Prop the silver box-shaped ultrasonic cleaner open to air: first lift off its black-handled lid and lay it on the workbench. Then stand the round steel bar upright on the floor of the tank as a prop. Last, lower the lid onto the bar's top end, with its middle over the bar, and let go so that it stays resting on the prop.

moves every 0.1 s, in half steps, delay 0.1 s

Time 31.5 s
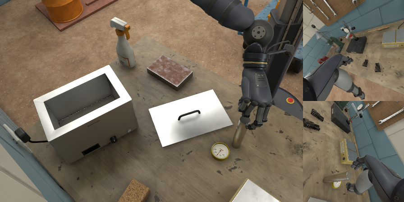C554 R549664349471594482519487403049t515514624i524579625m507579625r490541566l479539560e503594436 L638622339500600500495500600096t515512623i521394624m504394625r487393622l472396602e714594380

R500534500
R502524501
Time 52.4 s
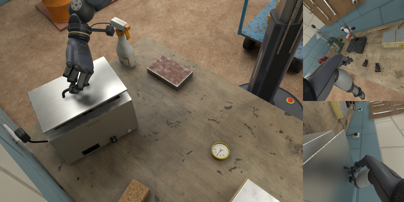C554 R427645370446573458552490415006t515534625i524553625m506558625r490543556l478542551e502585446 L638622340500600500495500600096t515512623i521394624m504394625r487393622l472396602e714594380

Rt500495500i500511501r500499503l500499503
Rr500498507l501498506
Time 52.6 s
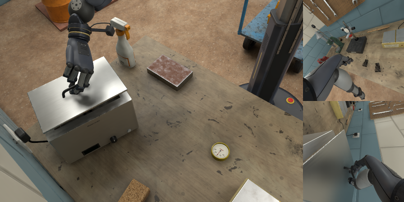C554 R427645370446573458552490415016t515530625i524559625m506562625r490542557l478541552e502585446 L638622340500600500495500600096t515512623i521394624m504394625r487393622l472396602e714594380

Ri500504500r500499503l501499503
Rr500500502
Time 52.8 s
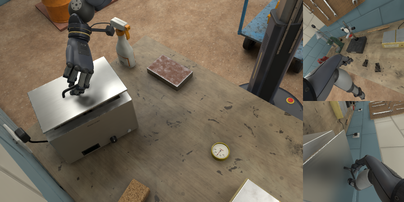C554 R427645370446573458552490415020t515529625i524564626m506565626r490541561l478540555e502585446 L638622340500600500495500600096t515512623i521394624m504394625r487393622l472396602e714594380

Rr500500502l500500502
R503496500
R509488505r500500502
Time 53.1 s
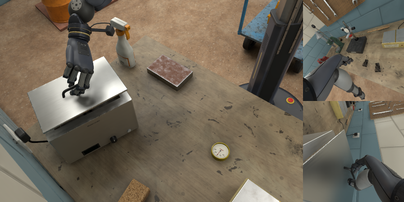C554 R427645370446573458552490415021t515528625i524565625m506565626r490541562l478540556e502585446 L638622340500600500495500600096t515512623i521394624m504394625r487393622l472396602e714594380

R517478511t500496500i500503500m501504500r500500502l500500502
R528464520t500495500i500505500m501505500r500500502
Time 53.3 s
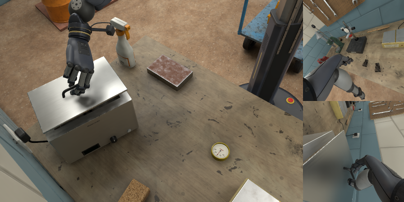C554 R428644370446573458552490415022t515528625i524565625m506565626r490541564l478540558e502582446 L638622339500600500495500600096t515512623i521394624m504394625r487393622l472396602e714594380

R539454528t500497500i500503500m500503500l501500501
R557448537t500491500i500509500m500509500r500499501
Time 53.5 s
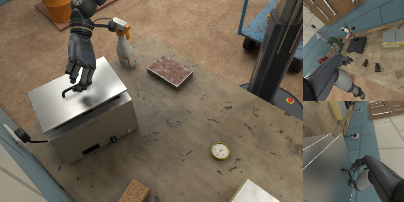C554 R431640372446573458552490415029t515525625i524569625m507569626r490541565l478540559e504570450 L638622339500600500495500600096t515512623i521394624m504394625r487393622l472396602e714594380

R574448545t500483500i500517500m500517500e534398550
R580452548t500477500i500522500m500522500e539406554
